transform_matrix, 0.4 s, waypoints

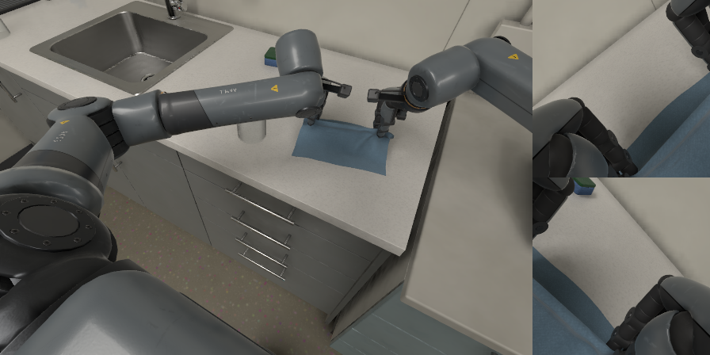R 671 52 51, -1 -1 -100, 93 38 -1, 0, tips 16 38 124, 24 51 125, 6 50 124, -14 43 56. L 633 205 52, -1 -1 -100, -100 -8 1, 0, tips 16 -36 125, 24 -50 125, 6 -47 124, -13 -42 57. Camera 117 38 488, 53 31 -79, 50 -87 0
right matrix: -0.378 0.926 -0.009 0.671 0.926 0.378 -0.012 0.052 -0.007 -0.013 -1.000 0.051; gripper: 0.000; thumb: 0.016 0.038 0.124; index: 0.024 0.051 0.125; middle: 0.006 0.050 0.124; ring: -0.014 0.043 0.056
left matrix: 0.082 -0.997 -0.008 0.633 -0.997 -0.082 -0.006 0.205 0.005 0.009 -1.000 0.052; gripper: 0.000; thumb: 0.016 -0.036 0.125; index: 0.024 -0.050 0.125; middle: 0.006 -0.047 0.124; ring: -0.013 -0.042 0.057

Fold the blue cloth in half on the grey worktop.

right matrix: -0.247 0.966 0.071 0.662 0.969 0.247 0.011 0.051 -0.007 0.071 -0.997 0.111; thumb: 0.020 0.069 0.111; index: 0.023 0.034 0.117; middle: 0.006 0.037 0.117; ring: -0.013 0.042 0.056
left matrix: -0.054 -0.995 0.082 0.644 -0.999 0.054 -0.003 0.206 -0.001 -0.082 -0.997 0.112; thumb: 0.020 -0.068 0.110; index: 0.023 -0.033 0.117; middle: 0.006 -0.034 0.116
